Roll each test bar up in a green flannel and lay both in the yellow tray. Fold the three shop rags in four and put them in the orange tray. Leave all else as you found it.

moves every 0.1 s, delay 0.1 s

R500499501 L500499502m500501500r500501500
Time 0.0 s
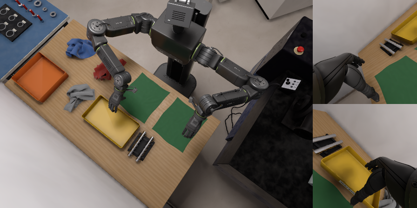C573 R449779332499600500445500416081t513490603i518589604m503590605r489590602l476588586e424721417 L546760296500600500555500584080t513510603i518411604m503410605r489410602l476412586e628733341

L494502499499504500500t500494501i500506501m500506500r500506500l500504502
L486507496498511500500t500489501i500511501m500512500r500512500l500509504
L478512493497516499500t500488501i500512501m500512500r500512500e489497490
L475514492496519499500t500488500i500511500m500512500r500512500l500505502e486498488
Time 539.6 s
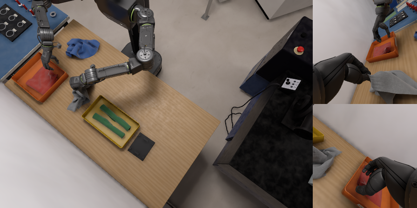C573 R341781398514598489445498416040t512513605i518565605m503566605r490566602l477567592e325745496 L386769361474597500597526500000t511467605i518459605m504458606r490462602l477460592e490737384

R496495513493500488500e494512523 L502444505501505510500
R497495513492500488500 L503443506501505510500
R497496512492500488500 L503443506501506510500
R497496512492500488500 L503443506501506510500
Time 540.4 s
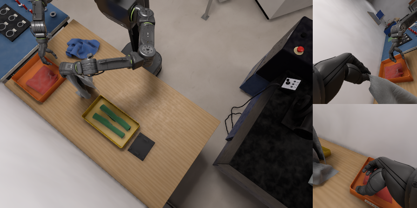C573 R339778406542586472445500417040t512513605i518565605m503566605r490566602l477567592e322752513 L386729365453588506587547488000t511467605i518459605m504458606r490462602l477460592e489728386

R503497506494500491500 L502459504501504505500
R503496506494500491500 L502459505501504505500
R503496506494500491500 L502459505501504505500
R503497506494500491500 L502459505501504505500e484484506
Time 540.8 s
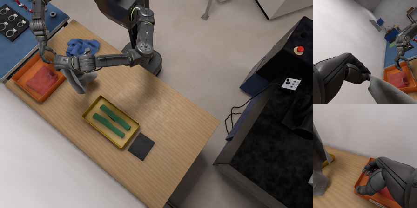C573 R340777407550580466445500417040t512513605i518565605m503566605r490566602l477567592e322753516 L386716366449585510584552485000t511467605i518459605m504458606r490462602l477460592e486725387

R503497505494500491500 L502462505501504505500e484484507
R502498504 L502473503500503504500e488489505
L501486503e492495503
R501499501499500499500 L501495501e496498501
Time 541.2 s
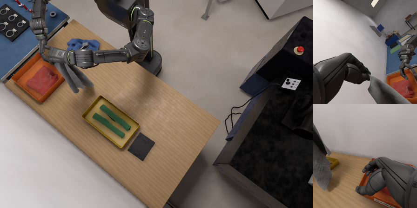C573 R341776409558571461445500417040t512513605i518565605m503566605r490566602l477567592e322754520 L386703367444582513580557481000t511467605i518459605m504458606r490462602l477460592e481720389

hold
hold
hold
hold
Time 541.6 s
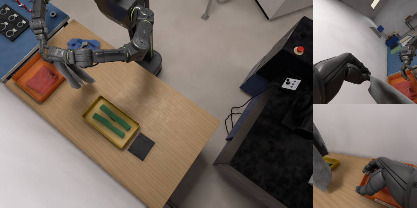C573 R341776409559571461445500417040t512513605i518565605m503566605r490566602l477567592e322755521 L386702367444582513580557481000t511467605i518459605m504458606r490462602l477460592e481720389

hold
R502499500 L502500501
hold
hold
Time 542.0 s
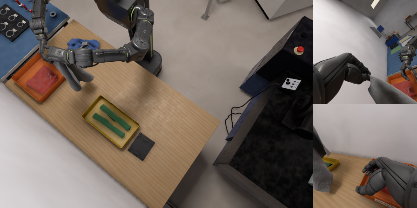C573 R341776409559571461445500417040t512513605i518565605m503566605r490566602l477567592e322755521 L386702367444582513580557481000t511467605i518459605m504458606r490462602l477460592e481720389

hold
L502499501
hold
hold
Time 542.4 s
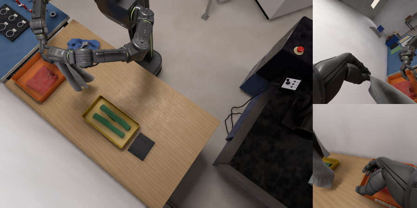C573 R341776408559571461445500417040t512513605i518565605m503566605r490566602l477567592e322755520 L387702367444582513580557481000t511467605i518459605m504458606r490462602l477460592e481720389

hold
B497502500
B491507500
B483514500
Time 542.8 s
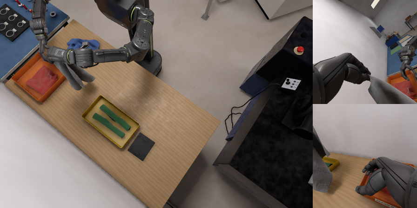C573 R342776408559571461445500417040t512513605i518565605m503566605r490566602l477567592e323755521 L387702367444582513580557481000t511467605i518459605m504458606r490462602l477460592e482720389

B475521500
B467526500
B461531500
B456535500
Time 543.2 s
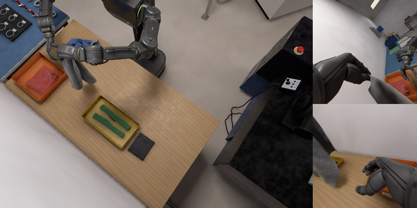C573 R354776413559571461445500417040t512513605i518565605m503566605r490566602l477567592e335754525 L400702371444582513580557481000t511467605i518459605m504458606r490462602l477460592e495720393

B453539499
B450541499
B448542500
B448541500
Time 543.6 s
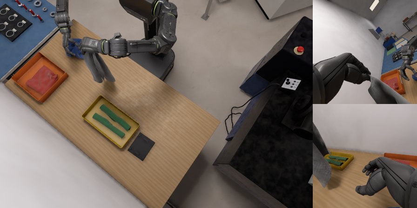C573 R379776421559571461445500417040t512513605i518565605m503566605r490566602l477567592e361754533 L425702380444582513580557481000t511467605i518459605m504458606r490462602l477460592e519720401

B450540500
B453538500
B457535500
B462531500
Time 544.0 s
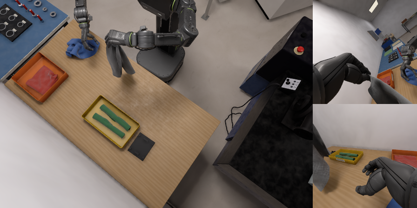C573 R410776431559571461445500417040t512513605i518565605m503566605r490566602l477567592e393755544 L455702390444582513580558481000t511467605i518459605m504458606r490462602l477460592e552720412

B469526500
B476520500
B483513500
B491506500
